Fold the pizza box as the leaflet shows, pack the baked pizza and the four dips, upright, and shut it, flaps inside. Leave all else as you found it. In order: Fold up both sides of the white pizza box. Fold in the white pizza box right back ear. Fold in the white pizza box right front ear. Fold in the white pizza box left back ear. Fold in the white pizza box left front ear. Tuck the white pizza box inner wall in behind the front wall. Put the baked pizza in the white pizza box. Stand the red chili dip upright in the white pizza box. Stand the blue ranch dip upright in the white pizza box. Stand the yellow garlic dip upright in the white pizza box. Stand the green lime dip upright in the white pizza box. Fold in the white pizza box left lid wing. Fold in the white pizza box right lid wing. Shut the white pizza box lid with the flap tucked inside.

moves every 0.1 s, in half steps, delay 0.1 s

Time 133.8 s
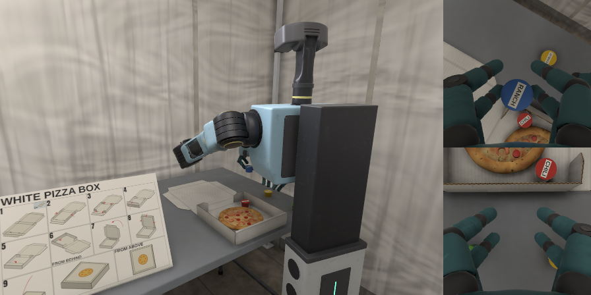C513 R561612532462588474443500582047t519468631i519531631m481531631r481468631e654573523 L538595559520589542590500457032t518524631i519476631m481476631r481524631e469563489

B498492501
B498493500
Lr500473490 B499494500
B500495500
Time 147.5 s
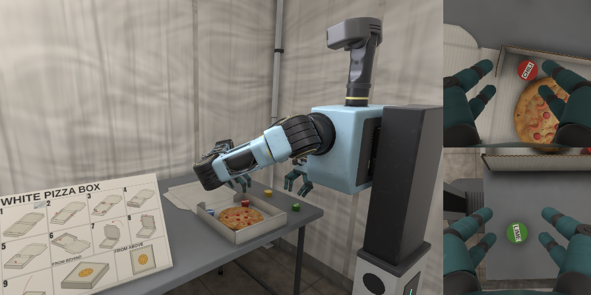C513 R584612518461588473443500582057t519463631i519537631m481537631r481464631e681568528 L526611532533589532569499428058t518537631i519463631m481463630r481537631e493563437

L611500586502484500500
L611500584502486500500
L611502584502484500500
L609502584502484500500
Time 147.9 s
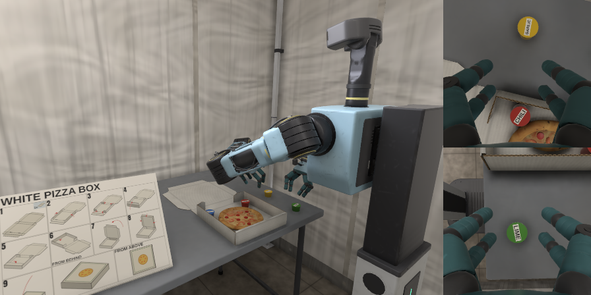C513 R584612519461588473443500582057t519463631i519537631m481537631r481464631e682568528 L544611546531589534575499434058t518537631i519463631m481463630r481537631e503564452

L609504584502484500500e595486585
L602504578502486500500e596480577
L574504555
L539500528504494502500
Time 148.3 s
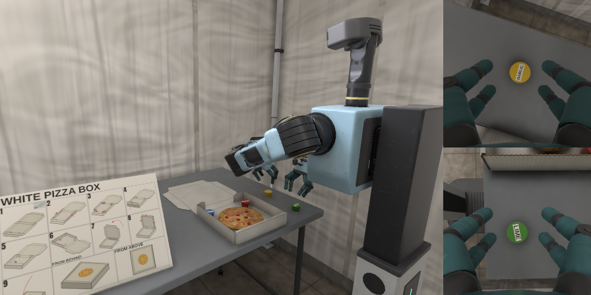C513 R584612519461588473443500582057t519463631i519537631m481537631r481464631e682568528 L561612560528589537580499441058t518537631i519463631m481463630r481537631e518563466

L513500507
hold
hold
hold
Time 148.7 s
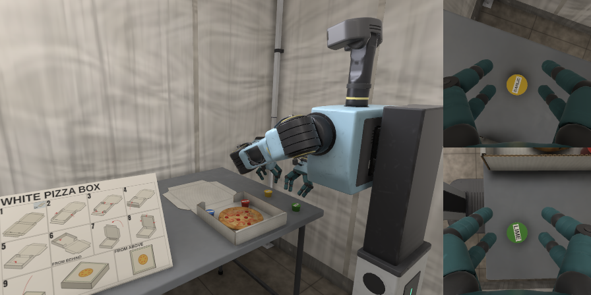C513 R584612519461588473443500582057t519463631i519537631m481537631r481464631e681568528 L564612563527588538582500442058t518537631i519463631m481463630r481537631e522562470

hold
R502526498500500498500 L500526500
R502552500 L498552500
R502570500 L498572498
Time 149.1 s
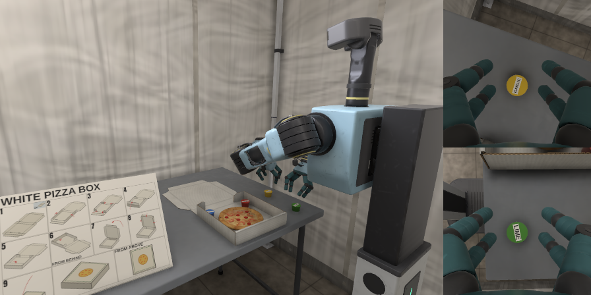C513 R584614519461588473443500582057t519463631i519537631m481537631r481464631e682569528 L564614563527588538582500442058t518537631i519463631m481463630r481537631e523562470

R502572500 L498572498498500500500
R502564498 L498566496
R500554498 L500554496
R500536498 L500536496
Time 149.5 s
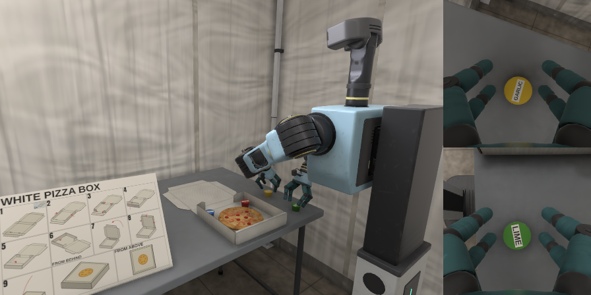C513 R584626519462588473443501582057t519463631i519537631m481537631r481464631e681572525 L564626563527589537581499442058t518537631i519463631m481463630r481537631e527565470

hold
hold
hold
hold
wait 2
